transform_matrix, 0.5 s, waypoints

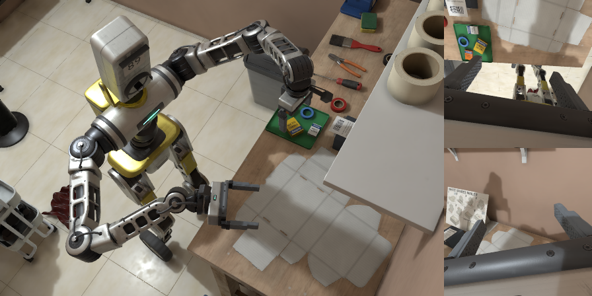R 584 -54 418, 80 59 -11, 60 -78 19, 110. L 495 248 420, 0 0 -100, 0 -100 0, 110. Base. Camera 911 -414 1560, -39 33 -86, 75 65 -9
right matrix: -0.029 0.598 0.801 0.584 0.221 -0.777 0.589 -0.054 0.975 0.195 -0.110 0.418; gripper: 0.110
left matrix: 1.000 0.000 0.002 0.495 0.000 -1.000 0.001 0.248 0.002 -0.001 -1.000 0.420; gripper: 0.110
base: 0.000 0.000 0.000

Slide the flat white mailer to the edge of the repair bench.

right matrix: 0.596 0.279 0.753 0.562 0.062 -0.951 0.304 -0.131 0.801 -0.134 -0.583 0.287
